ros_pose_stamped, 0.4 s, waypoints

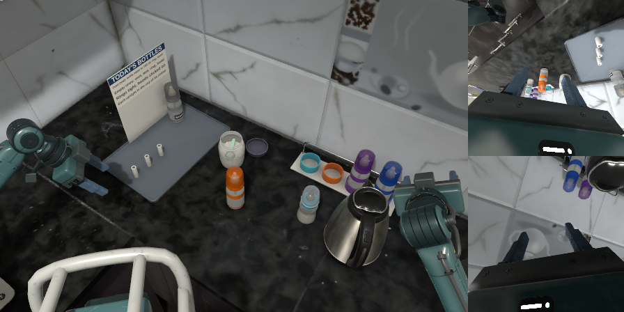R 441 -517 362, 79 -41 -45, 17 86 -48, 74. L 496 220 253, 12 -49 -86, 97 24 0, 66. Base. Camera -40 -153 998, 64 5 -77, 5 -100 -2
right_pose: {position: {x: 0.4412, y: -0.5166, z: 0.3620}, orientation: {x: -0.038, y: 0.851, z: -0.262, w: 0.454}}
right_gripper: {position: 0.0740}
left_pose: {position: {x: 0.4965, y: 0.2201, z: 0.2530}, orientation: {x: 0.597, y: 0.758, z: -0.160, w: 0.208}}
left_gripper: {position: 0.0657}
base: {forward: 0.0000, left: 0.0000, turn_left: 0.000}

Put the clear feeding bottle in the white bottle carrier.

right_pose: {position: {x: 0.4531, y: -0.4817, z: 0.3581}, orientation: {x: -0.253, y: 0.800, z: -0.419, w: 0.346}}
left_pose: {position: {x: 0.4966, y: 0.2202, z: 0.2530}, orientation: {x: 0.597, y: 0.758, z: -0.160, w: 0.208}}
